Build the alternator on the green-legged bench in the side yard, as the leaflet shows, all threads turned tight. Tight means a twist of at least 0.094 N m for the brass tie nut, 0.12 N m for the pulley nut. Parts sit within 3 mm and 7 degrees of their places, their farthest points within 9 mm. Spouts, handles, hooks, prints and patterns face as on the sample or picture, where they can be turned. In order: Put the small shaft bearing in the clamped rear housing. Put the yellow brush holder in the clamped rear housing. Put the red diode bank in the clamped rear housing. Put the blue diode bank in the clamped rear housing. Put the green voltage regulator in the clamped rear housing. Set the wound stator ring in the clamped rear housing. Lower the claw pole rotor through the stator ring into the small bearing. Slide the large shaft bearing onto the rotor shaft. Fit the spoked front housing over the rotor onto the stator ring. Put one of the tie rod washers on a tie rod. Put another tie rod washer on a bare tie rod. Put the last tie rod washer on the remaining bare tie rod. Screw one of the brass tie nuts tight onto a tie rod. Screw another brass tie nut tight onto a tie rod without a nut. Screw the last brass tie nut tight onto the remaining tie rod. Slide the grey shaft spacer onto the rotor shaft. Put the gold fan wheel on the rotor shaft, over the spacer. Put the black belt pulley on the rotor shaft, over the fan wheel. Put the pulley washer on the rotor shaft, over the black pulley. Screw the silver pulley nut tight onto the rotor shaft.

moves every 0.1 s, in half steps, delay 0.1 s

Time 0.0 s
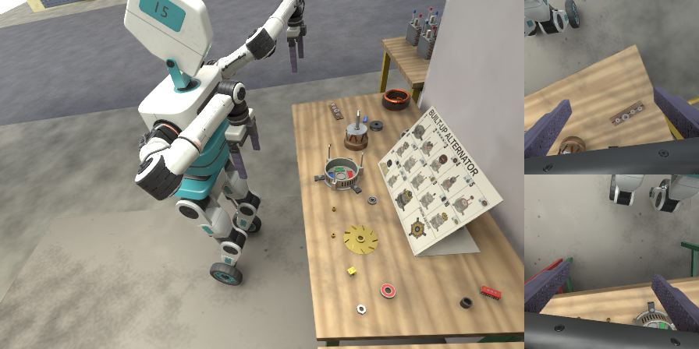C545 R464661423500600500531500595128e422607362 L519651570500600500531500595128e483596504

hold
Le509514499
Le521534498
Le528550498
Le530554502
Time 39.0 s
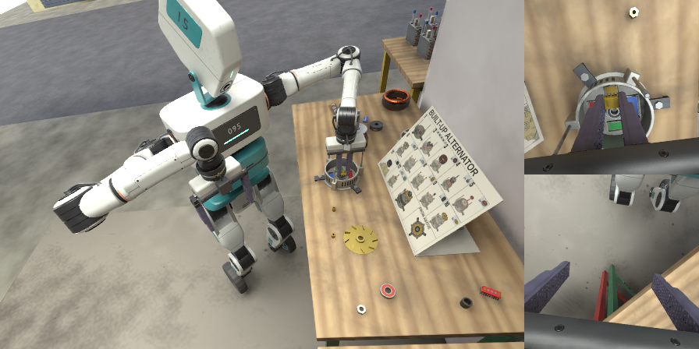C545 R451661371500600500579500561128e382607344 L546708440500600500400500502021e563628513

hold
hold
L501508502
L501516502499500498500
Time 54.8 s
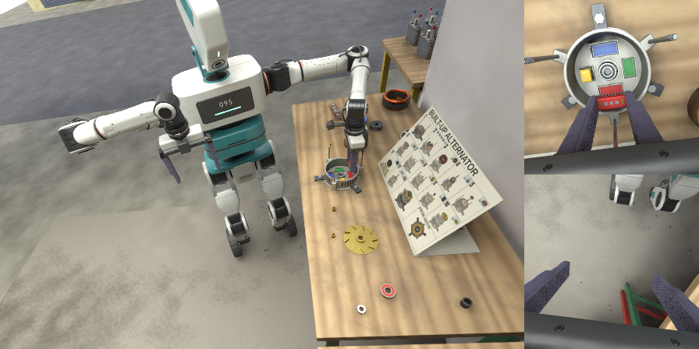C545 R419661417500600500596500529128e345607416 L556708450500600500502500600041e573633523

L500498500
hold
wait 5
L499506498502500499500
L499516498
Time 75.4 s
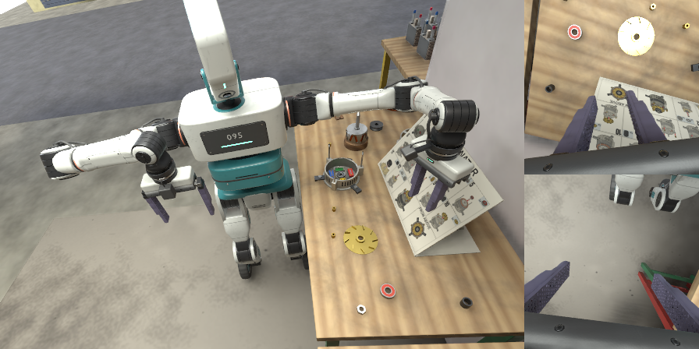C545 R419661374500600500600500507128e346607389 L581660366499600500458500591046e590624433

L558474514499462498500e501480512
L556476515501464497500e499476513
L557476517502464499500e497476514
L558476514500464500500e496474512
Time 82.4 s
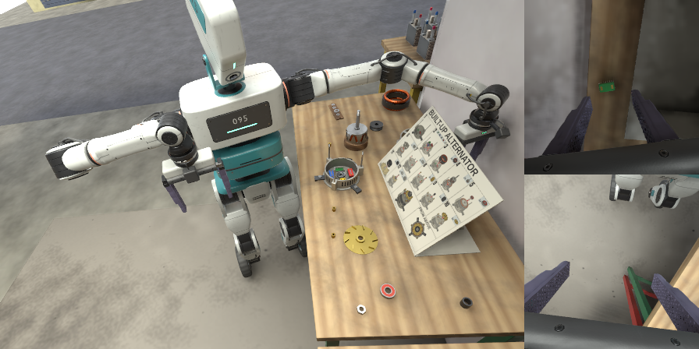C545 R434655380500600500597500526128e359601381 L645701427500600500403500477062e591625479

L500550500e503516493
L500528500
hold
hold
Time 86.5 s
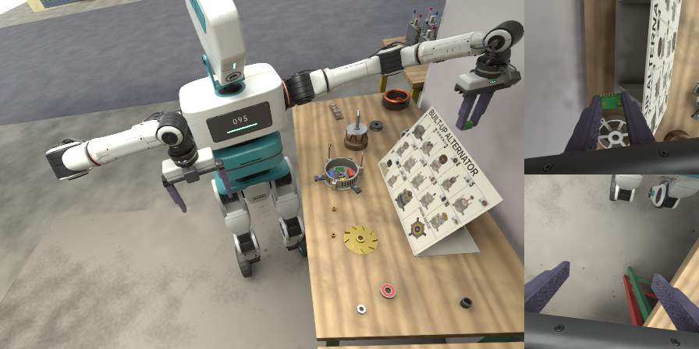C545 R434655380500600500597500526128e360601381 L635654428501600500401501486031e590619481

L438448447500504500500e491452482
L428468440500504500500e492468484
L422494437498506501500e498486482
L421520440499506503500e500498486
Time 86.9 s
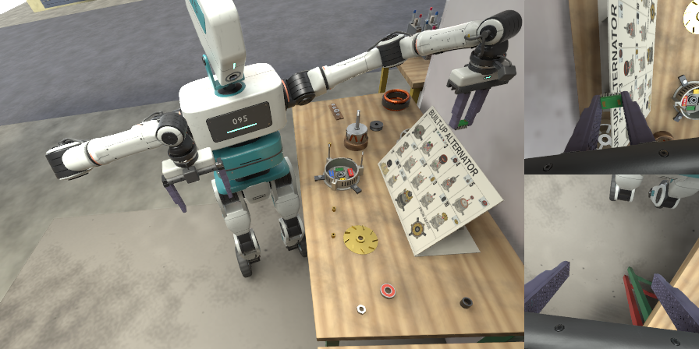C545 R433655380500600500597500526128e359601381 L621644416501600501401501490031e589609476

L421536442499506503500e499500488
L422544444498506501500
L421550447498506501500
L421552447498506501500
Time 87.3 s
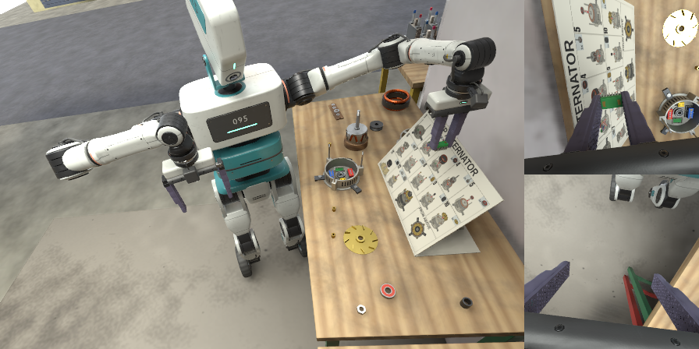C545 R433655380500600500597500526128e359601381 L605651405501600501400501494031e589608473

L424554447498506501500
L422552449498504504500
L422550449498504504500e493490461
L421548447498506501500e490486456
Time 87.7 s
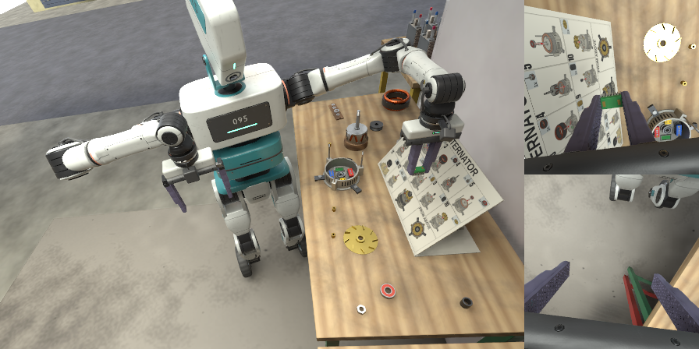C545 R434655380500600500597500526128e359601381 L586664392500600501400500498031e588608467

L419546448498506501500e487488448
L421546450498506501500e485492445
L426548451e481492443
L440546461498504501500e485500452
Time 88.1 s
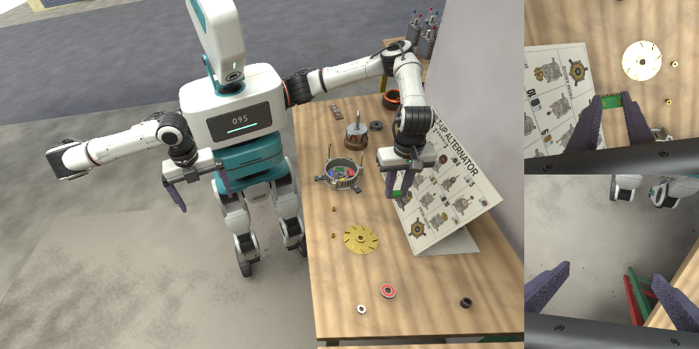C545 R433655380500600500597500526128e359601381 L571673382500600501400500502031e585605455

L459542475498504501500
L479528487498504501500
L494512494
hold
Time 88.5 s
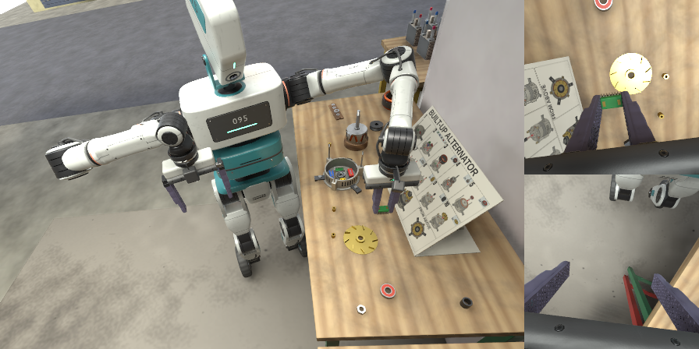C545 R434655380500600500597500526128e359601381 L561682376500600500400500505031e583606447

hold
hold
B497500501
B489500502
B477500504
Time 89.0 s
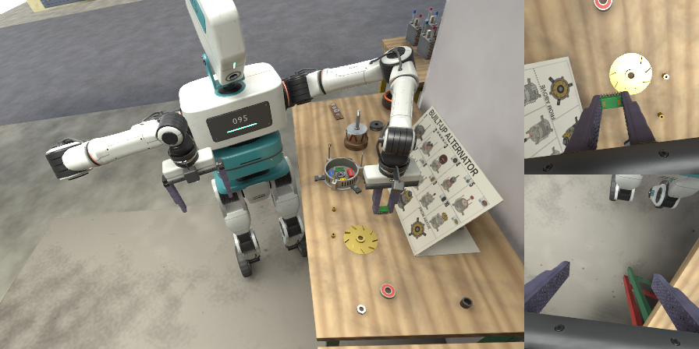C545 R434655380500600500597500526128e359601382 L561682376500600500400500505031e582606447

B465500507
B455500509
B448499510
B442499512
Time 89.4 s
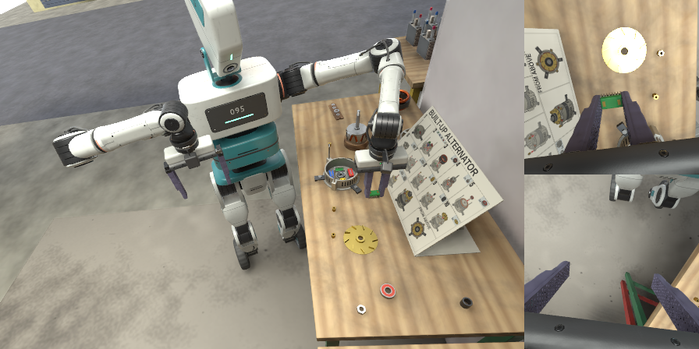C545 R431655396500600500596500528128e357601393 L558682395500600500400500503031e579606464

B438499513
B436499513
B436499512
B439500512
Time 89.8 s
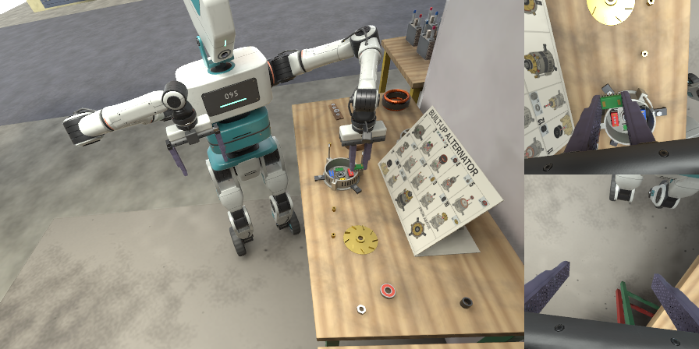C545 R426655422500600500595500532128e353601416 L553682426500600500400500499031e572606494

B443500512
B449500510
B457499508
B467499507
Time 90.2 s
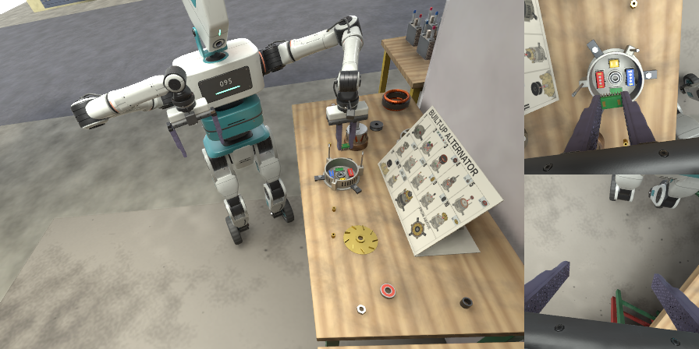C545 R422655443500600500594500535128e348601437 L549682451500600500400500496031e564606523

B478500505
B489500502
hold
hold
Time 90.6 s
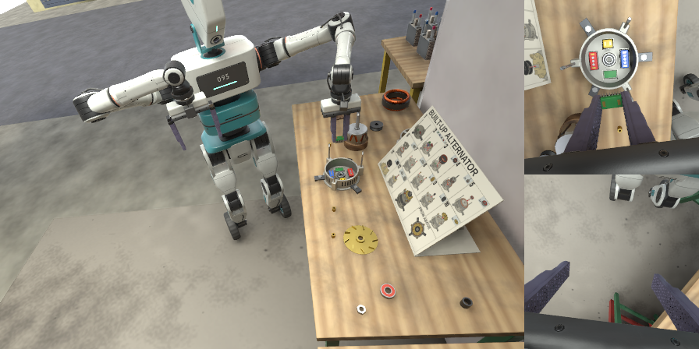C545 R419655453500600500593500536128e345601446 L546682462500600500400500494031e560606535

hold
hold
hold
hold
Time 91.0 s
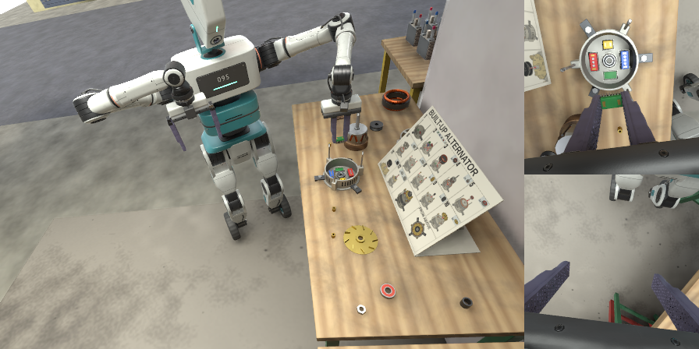C545 R419655452500600500593500536128e345601446 L546682462500600500400500495031e560606535

L500504500
L501530497500504500500
L503560493500508500500
L502586489500510500500
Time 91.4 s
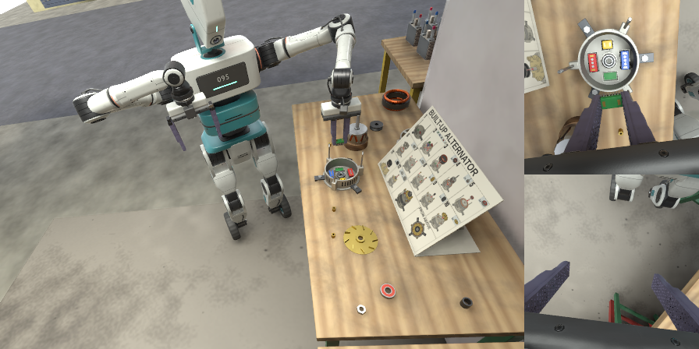C545 R419655452500600500593500536128e345601446 L546685462500600500400500496031e560607535

L504598488498508501500
L503586491498506501500
L502562496
L500532500499502498500
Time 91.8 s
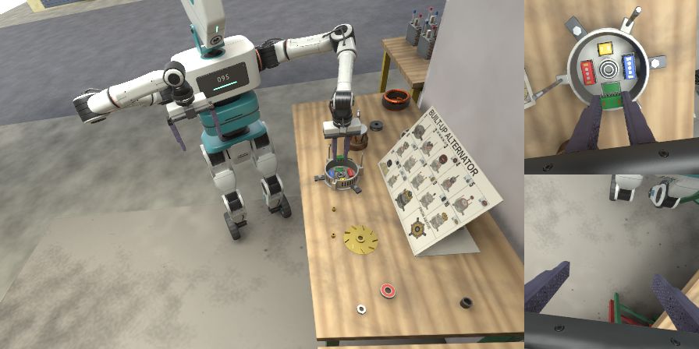C545 R419655452500600500593500536128e345601446 L547706459499600500400499502031e560615530

Le498496497
hold
hold
hold
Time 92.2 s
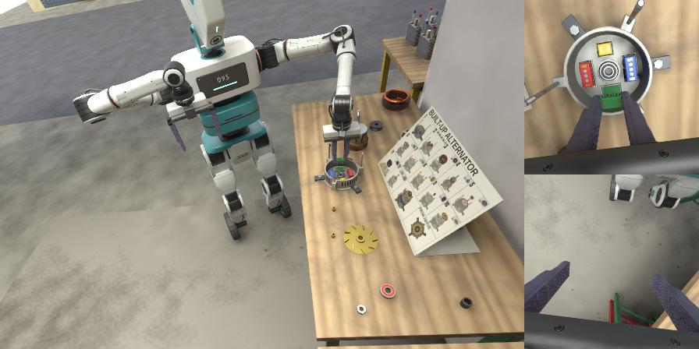C545 R419655452500600500593500536128e345601446 L547708459500600500400500503031e560615529

hold
L499508498
L499516498
L502524499500498500500
L502528499
